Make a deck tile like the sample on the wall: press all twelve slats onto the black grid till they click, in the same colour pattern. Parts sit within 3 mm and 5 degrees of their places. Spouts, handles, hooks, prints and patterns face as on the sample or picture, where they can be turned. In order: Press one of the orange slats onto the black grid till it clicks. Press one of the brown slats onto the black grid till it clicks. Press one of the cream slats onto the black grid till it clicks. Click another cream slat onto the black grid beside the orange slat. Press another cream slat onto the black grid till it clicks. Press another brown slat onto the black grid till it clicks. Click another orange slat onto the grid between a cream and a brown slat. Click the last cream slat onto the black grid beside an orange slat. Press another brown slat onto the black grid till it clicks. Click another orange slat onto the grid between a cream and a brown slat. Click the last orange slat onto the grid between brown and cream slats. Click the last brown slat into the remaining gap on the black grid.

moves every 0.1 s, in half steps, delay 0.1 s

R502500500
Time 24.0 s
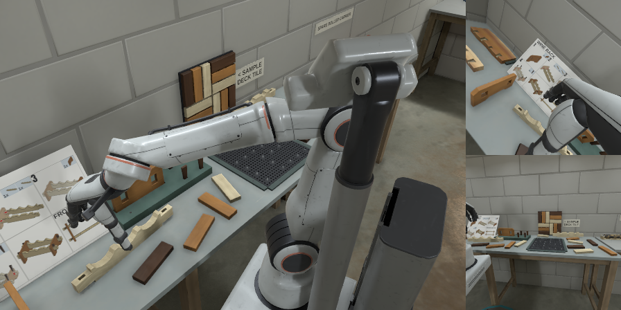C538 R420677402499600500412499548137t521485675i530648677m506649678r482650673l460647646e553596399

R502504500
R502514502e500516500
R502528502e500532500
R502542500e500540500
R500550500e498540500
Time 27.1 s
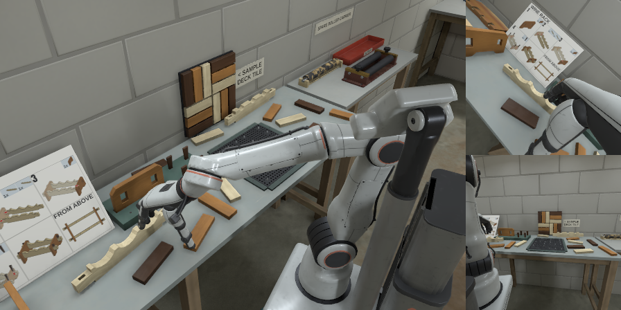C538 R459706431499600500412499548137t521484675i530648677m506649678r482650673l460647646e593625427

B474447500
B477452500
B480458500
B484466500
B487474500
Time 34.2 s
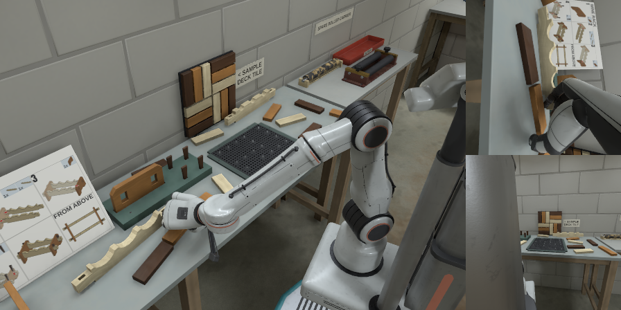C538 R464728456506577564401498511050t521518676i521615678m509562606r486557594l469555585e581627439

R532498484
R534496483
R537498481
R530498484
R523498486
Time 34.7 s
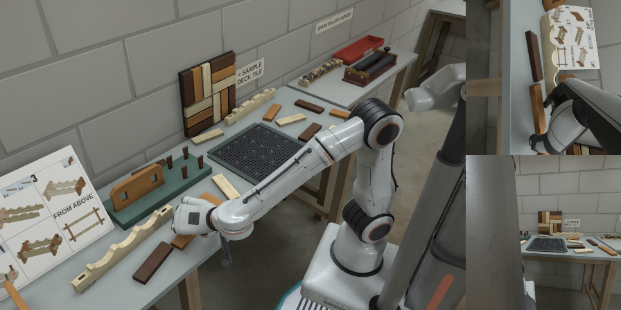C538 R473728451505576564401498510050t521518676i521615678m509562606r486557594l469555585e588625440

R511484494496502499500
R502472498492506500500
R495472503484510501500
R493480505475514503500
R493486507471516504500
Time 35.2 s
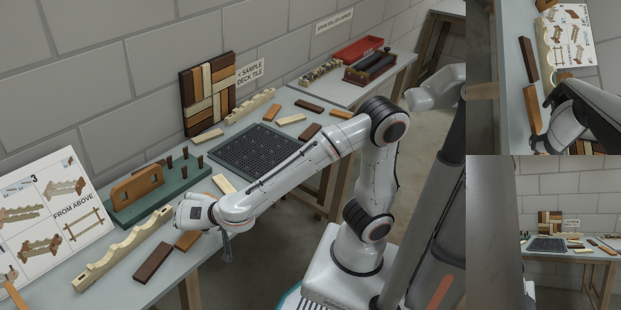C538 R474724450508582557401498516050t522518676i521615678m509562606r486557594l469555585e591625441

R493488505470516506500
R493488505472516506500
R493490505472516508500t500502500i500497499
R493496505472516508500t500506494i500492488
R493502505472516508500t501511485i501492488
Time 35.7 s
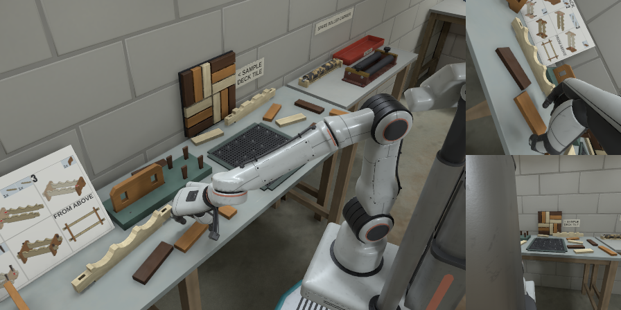C538 R472722449509596528405499533044t522521675i521610675m509562606r486557594l469555585e594624443

R495504505473516511500t501509483i500496491
R495504505473516513500t500502492i501497492
R497504505473516513500t501508492i502490490
R497506505475514511500t500502496i501496492
R499502504486508507500t500500498i500501500
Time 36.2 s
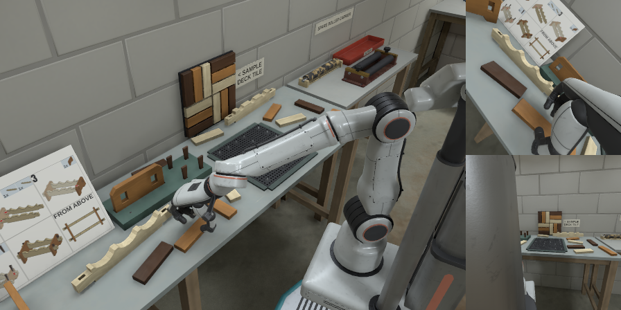C538 R469724449501600502411500546025t523534657i523599657m509562606r486557594l469555585e597624444

Rt499496501
hold
R502500500500500500500
hold
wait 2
R495510493500506500500
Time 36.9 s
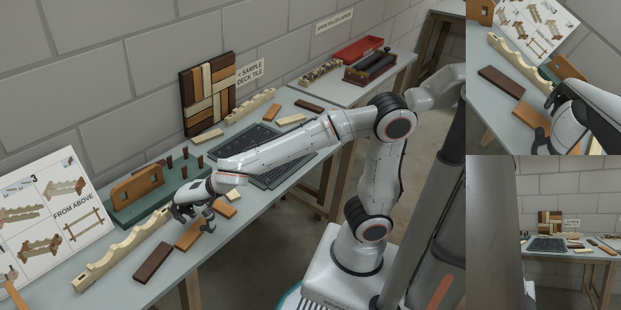C538 R469725449500600500412500547031t522530658i523603660m509562606r486557594l469555585e597624444

R491522486500510500500
R491528486500510500500
R493526492500508502500
R498522498
R502518498500502500500t501504496i500498496
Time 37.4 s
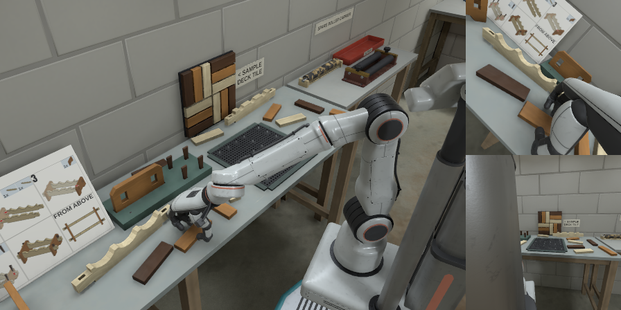C538 R467731446500600500416500554031t522530658i523603660m509562606r486557594l469555585e592625444

R502510500t502509496i501492496
Rt502512497i502489497
Ri501493500
R502498500t499497502i500498499m500500499r500500499
Rt499504499i501491495m500500496r500501496l501501497
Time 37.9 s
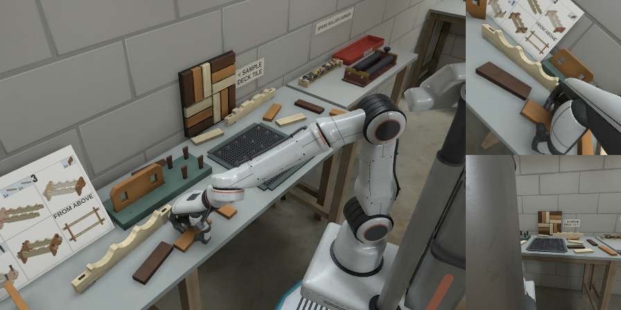C538 R467733446500600500416500554021t524537656i524596657m509562606r486557594l469555585e590625443

Rt500512496i503484492m500499495r500500496l501501496
Rt501517494i503483493m500500495r500500496
Rt502518492i503481493m500500495r500500496l501501496
Rt502519491m500500496r500500496
Rm500500496r500500496l501501497
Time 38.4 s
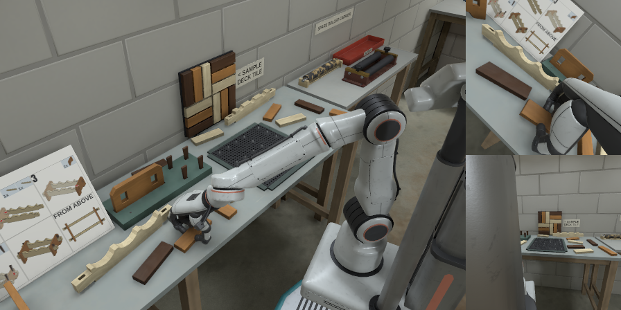C538 R467733446500600500416500554020t524537655i524594656m509562598r486557587l470557579e590625443

Rm500500496r500501496l500501497
Rm500500496r499501496l500501497
Rm500500496r499501496l500501497
Rm500501496r499501497l500501497
R502494502
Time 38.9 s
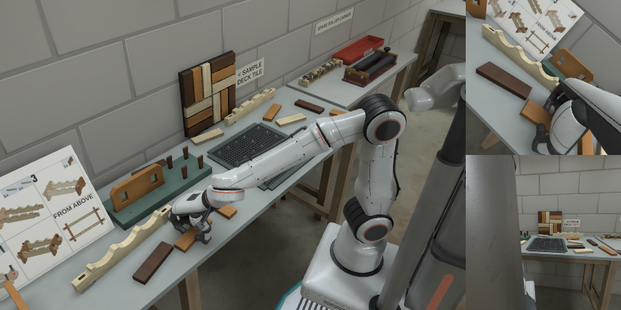C538 R467733446500600500416500554020t524537655i524594656m509562591r486558582l469559574e590625443

R505478505m500502498r500502498l500501498
R512458513
R526450532500502500500
R540454553500504500500r499502499
R553464568500504500500
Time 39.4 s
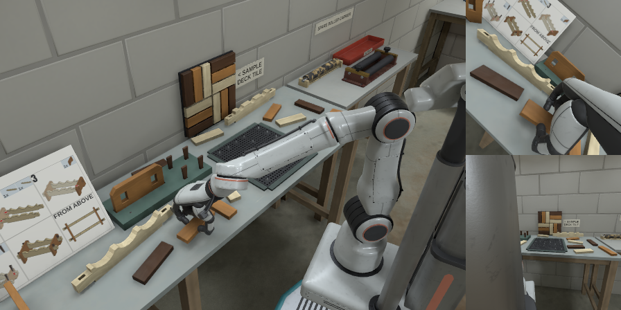C538 R471725451500600500416500555021t524537655i524594656m509564589r486560580l469560572e596624444

R560476576500504500500
R563486582498506500500
R563492582500506500500
R565496583500506498500
R565498583500506498500
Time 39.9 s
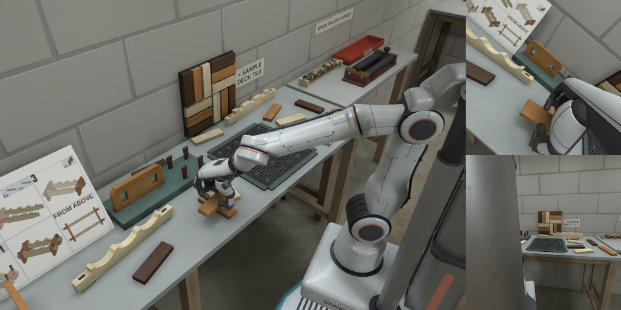C538 R487720472499600499419500559021t524537655i524594656m509564589r485561579l469560572e613625443

R563500582500506498500
R563500582502506498500
R564498585502506500500
R563498582500506500500
R563498582500506498500
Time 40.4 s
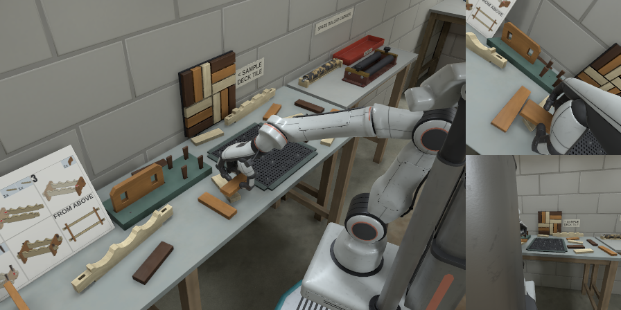C538 R504720495498600498422500563021t524537655i524594656m509564589r485561579l469560572e622627435

R565500583502506498500
R563502582502506498500
R561504580500506498500
R556508575500506498500
R548512563
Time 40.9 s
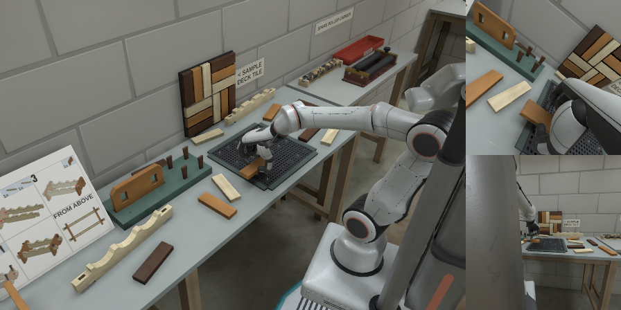C538 R521721517498600497426501567021t524537655i524594656m509564589r485561579l469560572e619627428

R538514551502504498500t503520492
R529512537
R515506517
R505502505
hold
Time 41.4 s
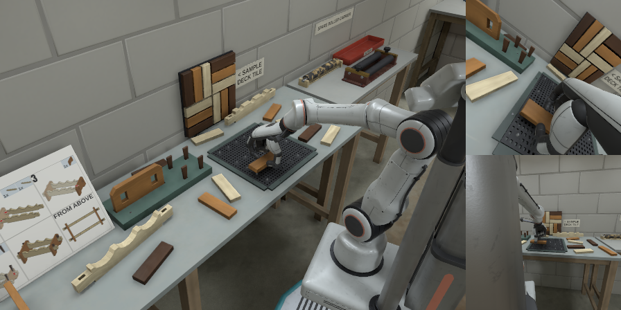C538 R529723527498600498427500568021t525537655i524594656m509564589r485561579l469560572e613626429

R500500500
hold
hold
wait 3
R498500498
hold
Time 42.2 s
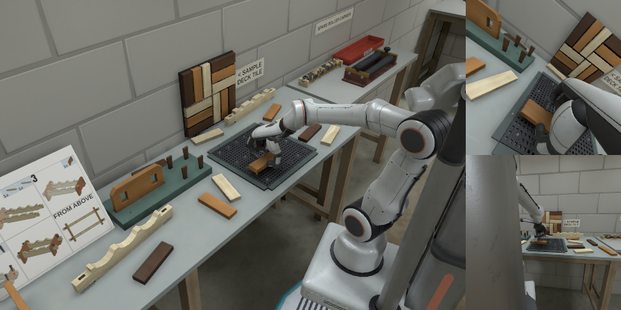C538 R529724527499600498427500568021t525537655i524594656m509564589r485561579l469560572e613626429

hold
hold
R502508502
R502518502498498498500
R502522502498496498500
R500518502498496500500
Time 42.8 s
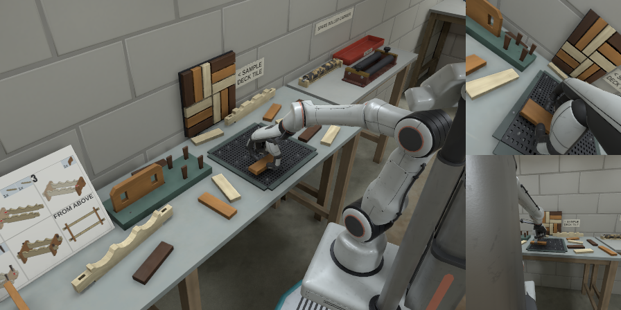C538 R529727527500600497426502567021t525537655i524594656m509564589r485561579l469560572e612625431

R500516500
R500514500
R500508500
hold
hold
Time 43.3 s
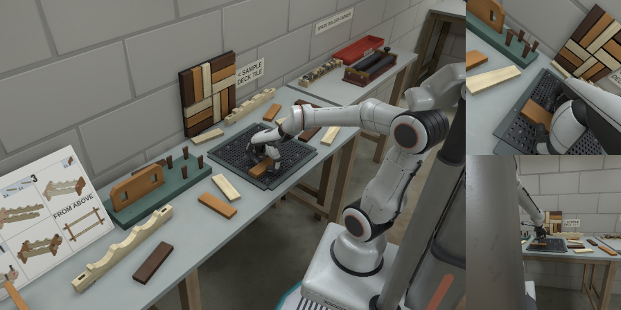C538 R529730527500600496425502567021t525537655i524594656m509564589r485561579l469560572e610625433

hold
Rt501510496i502490497
Rt499500500i500499500
Rt500499500i500501500
Rt500498500i500502500
Rt500498500i500502500
R502496500i500503500m500500501r500500501l500500501
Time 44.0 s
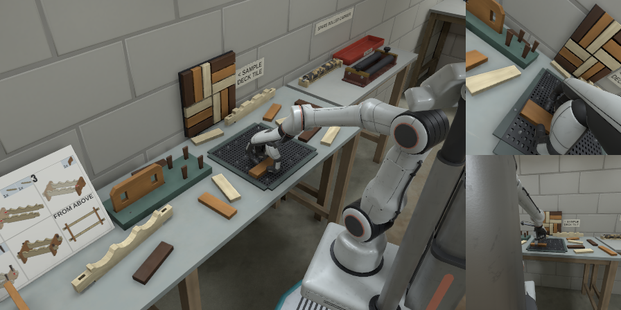C538 R529730527500600497425502567024t524535655i524595657m509564589r485561579l469560572e610625433

R502488500i499503500m500499507r500499502l500500504
R502480500t500506499i500497500m500498516r501496514l502495512
R502484502t500508499i500495500
R503496505502500500500i501495500r500498510
R507502506502502500500i501495500l500500502
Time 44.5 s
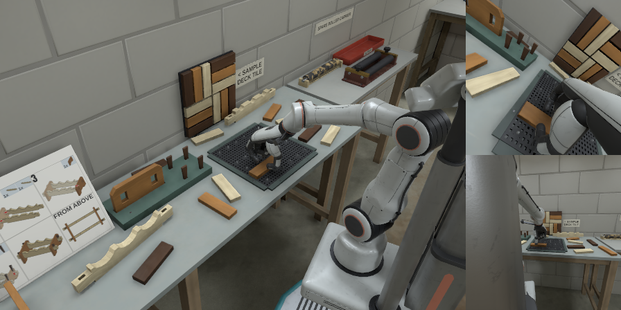C538 R529727527500600497425502567019t524538655i524595657m509562603r486557591l470555583e611625431

R507500506502502500500i500495500
R507500506502502498500
R507500506502502498500t500502500i500498500
R505500505502502500500t500499500i500499499
R505502505502502500500t501502499i501496498m500500499r500500499l500500499
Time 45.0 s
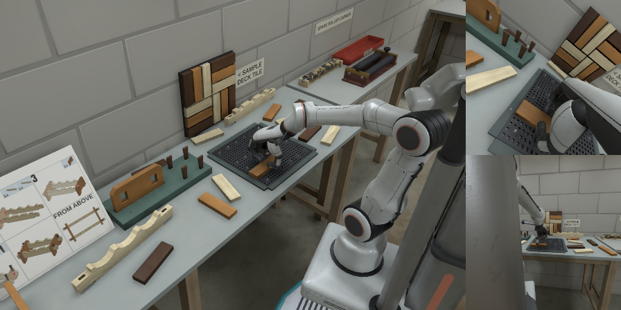C538 R531727529500600499427501568013t524542654i525589657m509562605r486557594l470555585e611625431

R504508503t500501500i500499500m500500501r500501500l501500500
R502516500502500500500t500502500i500498500m500500499r500500499
R502520500i500502501m500500501r500500501
R502522498
R502526498t500501501i499503502
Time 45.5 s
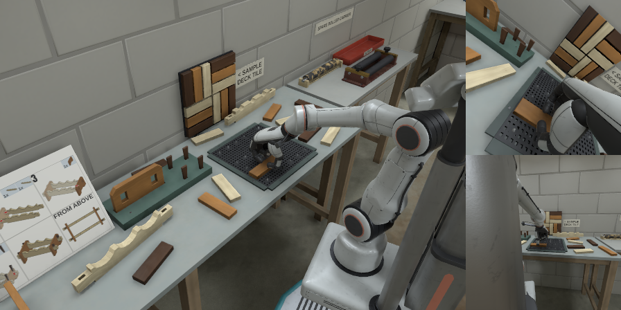C538 R532729530499600501427499568010t524544654i525587655m509562605r486557593l470555585e611625431

R501532496t500500501i499502502
R501532496t500503500i500499501m500500499r500500498l500500499
Rt500506500i500497500m500500495r500500496l500500496
Rt501509499i501493499r500500496l501500496
Rt501512498i501491498m500500495r500500496l501501496
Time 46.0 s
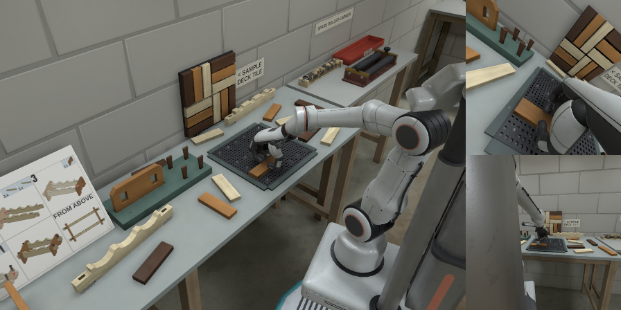C538 R532730530499600501427498569010t525543652i526587653m509562604r486557592l470555583e611625432

Rm500500495r500500496l501501496
R501516496t500504501i500497501r500500496
R503492495t500499503i499500503m500500496r500501496l500501497
R500464492t500496503i499503504m500500496r500501496l500501497
R491432486500496500500t499492504i498507504m500500508r500500506l500499506
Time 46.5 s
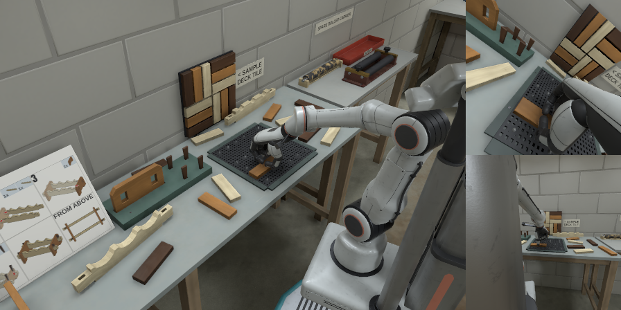C538 R532730530499600500427499569000t525554651i526580652m509562596r486557586l470557577e611626431

R476428468500494500500t499491503i498509503l500499506
R453454443500494498500t499488503i498512502l500499506
R437480421500494498500t499486501i498514500m500500503r500500503l500500503
R432492414500494500500t497484509i497516509m499500502r500500503
R434498415498494502500t496485516i497517519
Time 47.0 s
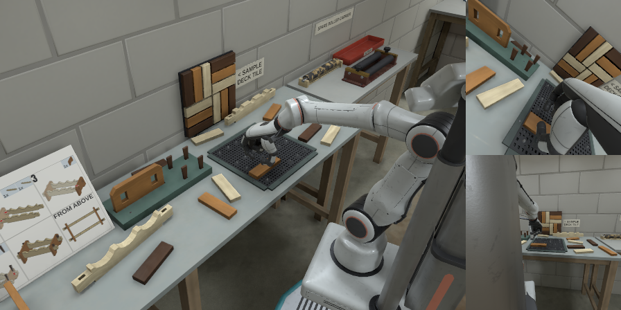C538 R520717516500600501424499565023t523536656i524598657m509561604r486557592l470556584e621628428

R430500414498494502500t498485519i498514519
R430500412498494502500t502490512
R432500412498494502500t501496505
R432502412498492502500
R432502414498492502500t499500500
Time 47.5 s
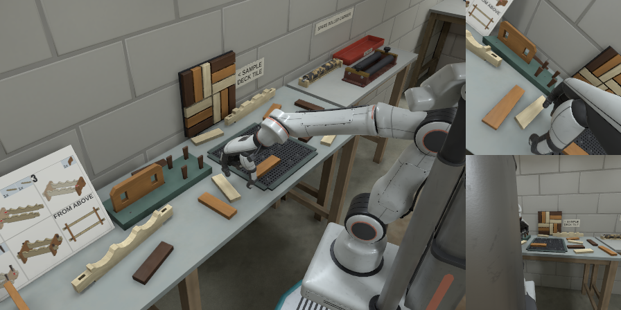C538 R502716492500600501421499561048t522519676i521615678m508561605r486557594l470556584e622627437

R432500414498494502500t500499500
R432500414498494502500
R432500414498494502500
R434500415498494502500
R432500412498492502500
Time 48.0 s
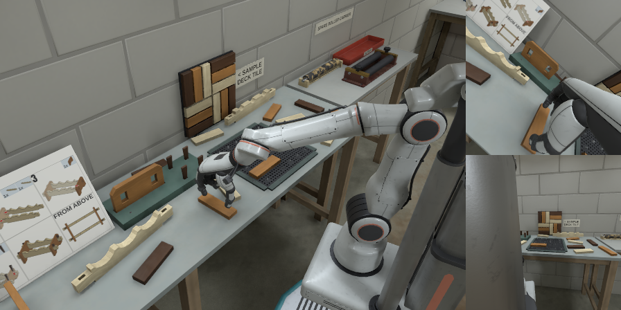C538 R485716471500600502418499557049t521518676i521615678m508561605r486557594l470556584e613625443

R432500414498492502500
R434502417498494502500
R434500417498494502500
R435500417498494502500
R434500415497494504500
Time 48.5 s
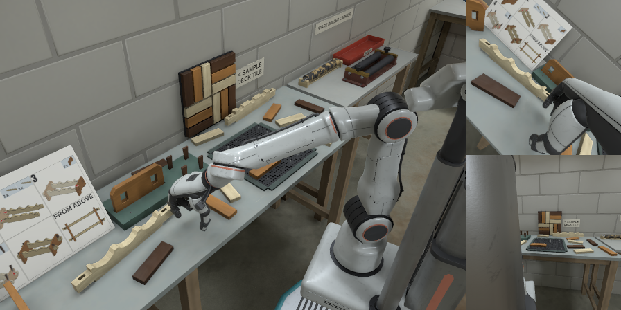C538 R464716444500600501414499551049t522518676i521615678m508561605r486557594l470556584e591625443

R437504420499494504500
R442508427500494502500
R451512441498494502500
R466514456
R479512473498498502500
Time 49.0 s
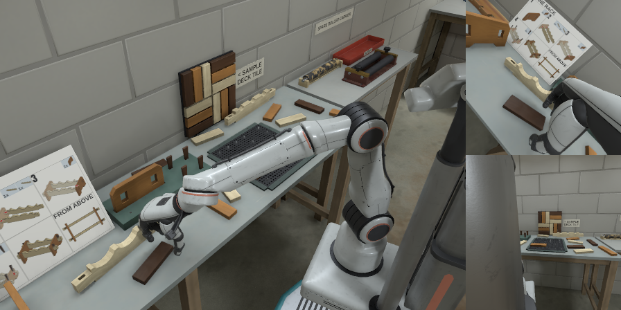C538 R448719424499600501412499547049t522518676i521615678m508561605r486557594l470556584e575628437

R492506490
hold
hold
hold
hold
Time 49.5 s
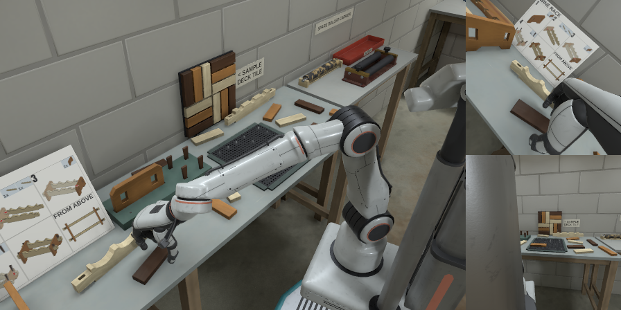C538 R446720422499600501412499547049t522518676i521615678m508561605r486557594l470556584e574629437

hold
hold
R504496503
hold
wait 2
R499510496
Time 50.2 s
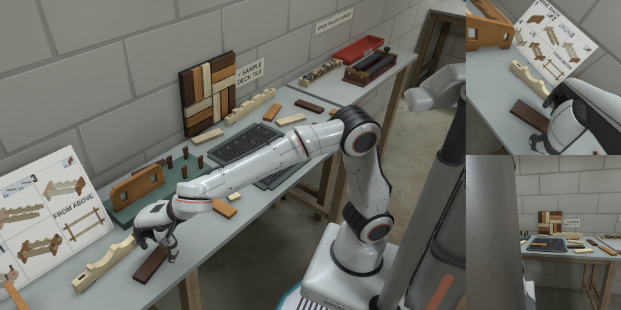C538 R446720422499600501412499547049t522518676i521615678m508561605r486557594l470556584e574629437

R496520491
R496526491
R499526496
R502522498
R504516499
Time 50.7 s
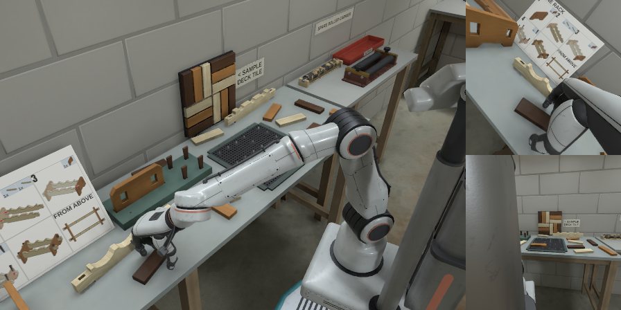C538 R445726420499600501412499547049t522518676i521615678m508561605r486557594l470556584e572630436

R509508494
R517502487
R524498483
R524496484
R512486490
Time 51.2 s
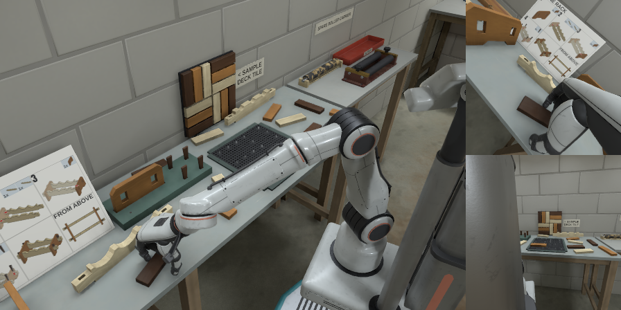C538 R448728417499600501412499547049t522518676i521615678m508561605r486557594l470556584e573629435

R500478498t500502500i500497499
R495474503t500506494i500491488
R495476505t501511485i501491487
R493486505t501509483i501496491
R489500506t500502492i501498492
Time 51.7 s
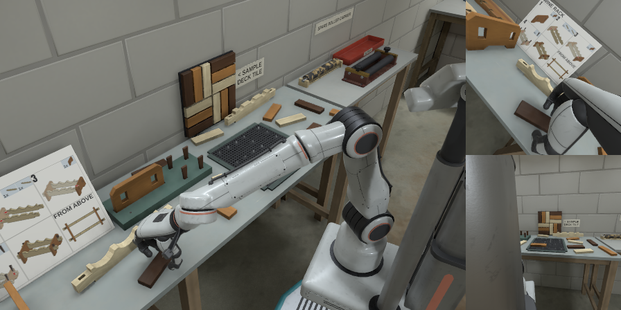C538 R448723417499600501412499547033t523529663i522605666m508561605r486557594l470556584e574629436

R487506505498500498500t500508493i502491491
R487504505t500501497i501496492
R493500505t500499498i500501500
hold
hold
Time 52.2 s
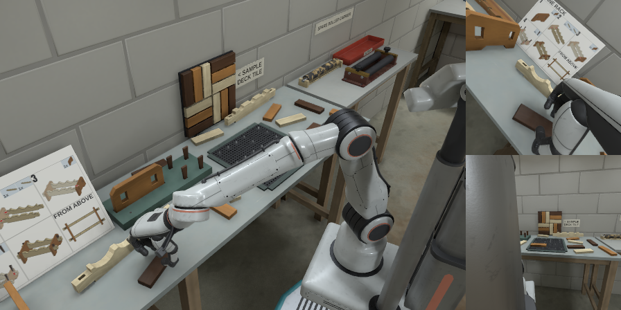C538 R445724417500600500411500547030t522531658i523602659m508561605r486557594l470556584e571630435

Ri500501500
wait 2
R499510496500498500500
R497524493500494500500
R497528493500494500500
R501524496500494502500
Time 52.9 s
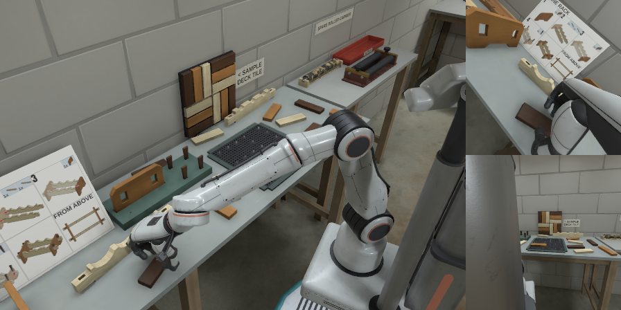C538 R444729416500600500410500544032t522529659i523603660m508561605r486557594l470556584e569631435

R502518498
R502514500t501504496i501497497
R502508502t502509496i502492497
Rt502512497i502488498
Rt501509499i501494499
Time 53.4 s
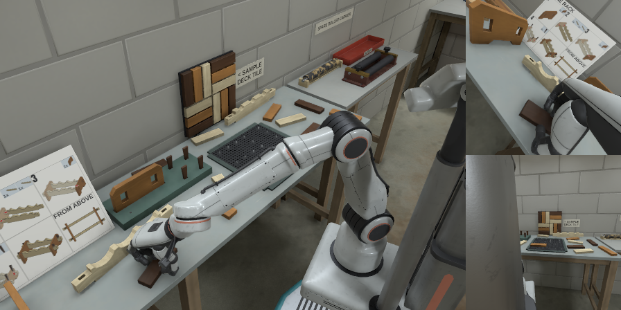C538 R444732416500600500409500542020t524537655i524596657m508561605r486557594l470556584e569631435

Rt499498501i499499499
Ri500496498m501500499r500500498l500500499
Rm501500496r500501496l501500498
Rt500502498i501493499r500500496l501500497
Rt501504497m500500496r500501497l500501497
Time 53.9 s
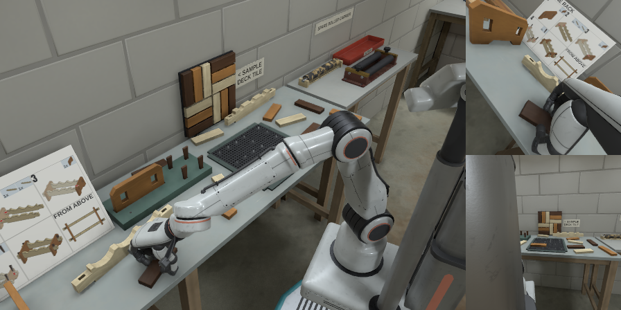C538 R444732416499600500409499542021t523535656i524593656m509561603r486557591l470556583e569631435

Rr499501498
Rt501505498i501495499m500500498r499501498l500500498
R502500500t501506499m500501498r500500498
Ri501494498m500501498r500500498l501500498
Rt501507498m500501497r500501498
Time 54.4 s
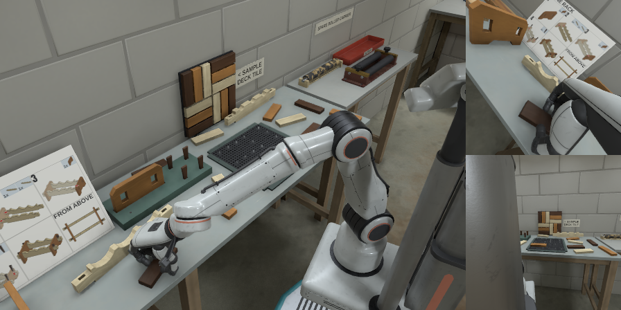C538 R444732416499600500409499542021t524535655i525592657m509562598r486558588l470556579e569631435

hold
R502496502t501509497i501493497m500500498r500501497l500501498
R505476507
R507454514t501511497i502490497m500500498r500501497l500501498
R514432531498492500500
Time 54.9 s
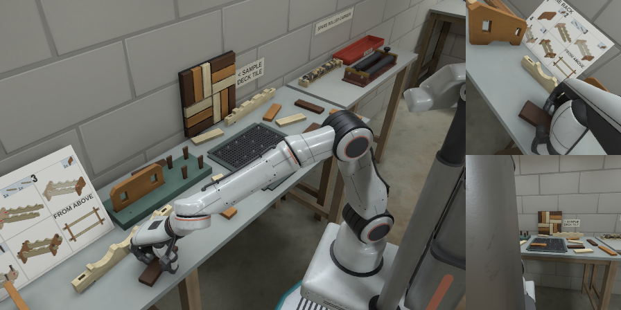C538 R445727417499600500409499542021t524535655i525592657m509563595r486559584l469558576e571630436

R521426547498482500500t501512496i502489496m500500497r499501498l500500498
R526420561498478500500
R531418570498476500500t501513496i501488495m500501497r500501498l501501498
R532422572498476500500
R533424576500476500500t501514496i502487494m500501498r500501498
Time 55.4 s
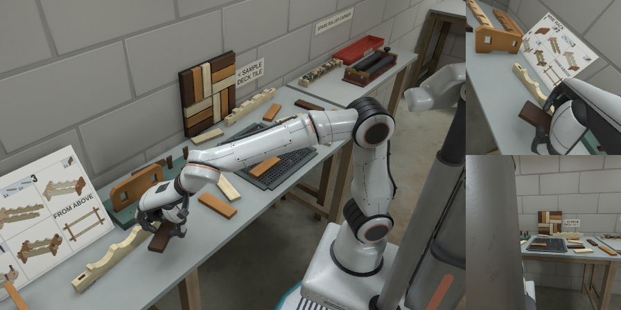C538 R451707434499600499403500523022t524535655i524592657m509564591r486560582l469559574e587625443

R536434583500474500500t501514495m500500498l500500499
R539446590498474500500
R540464594498476498500
R541474598500476500500
R543488599498476500500
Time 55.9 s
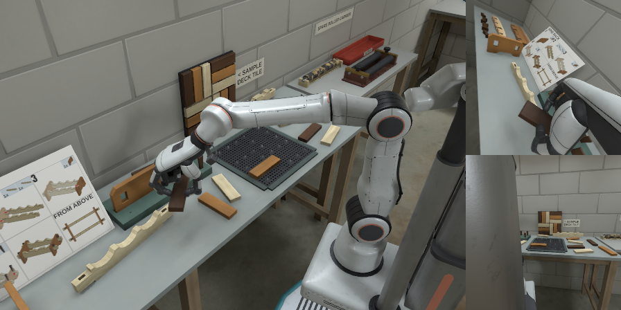C538 R461694456499600498400499501021t524535656i525592657m509564590r486561581l469559573e595624446

R544496601498474498500
R544500605500474498500
R544500603500476498500
R544500601498476498500r500501498l500501499
R544500601498474498500
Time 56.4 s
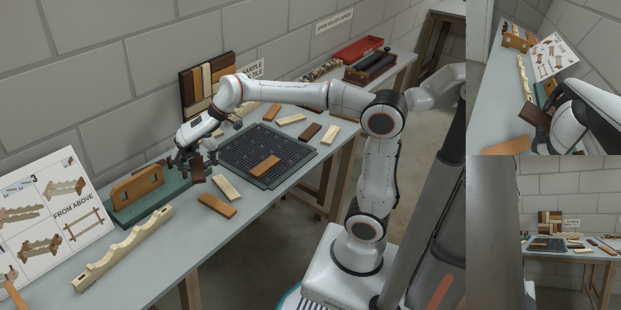C538 R474693486499600497403498476021t524535656i525592657m509564589r486561580l469559573e594624450

R544504603498474498500
R542506601500476498500
R542516601501476496500
R543526599499474496500
R540542592499474496500
